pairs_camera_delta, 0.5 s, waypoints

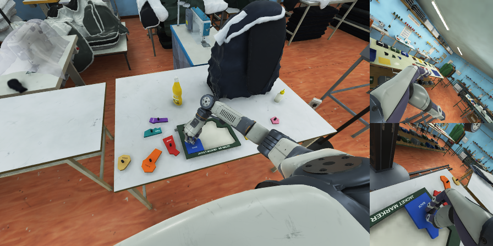R 44 93 784, 0 66 75, -77 48 -42, 2, tips 15 36 124, 24 52 125, 6 55 125, -10 42 59, -21 40 53. L -659 194 -55, -98 16 6, -7 -71 70, 96, tips 15 12 123, 21 -106 124, 4 -106 125, -13 -107 122, -28 -104 102. Head -24 52. Camera 711, 0 -61 -79

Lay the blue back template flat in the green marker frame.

R: position x=+0 y=+2 z=+0 grip=+2 thumb thumb_x=+0 thumb_y=-2 thumb_z=+0 index index_x=+0 index_y=+2 index_z=+0 middle middle_x=+0 middle_y=+2 middle_z=+0 ring ring_x=+0 ring_y=+1 ring_z=-1 little little_x=+0 little_y=+1 little_z=+0 | L: position x=+0 y=+0 z=+0 | head pan=+0.1 tilt=+0.0
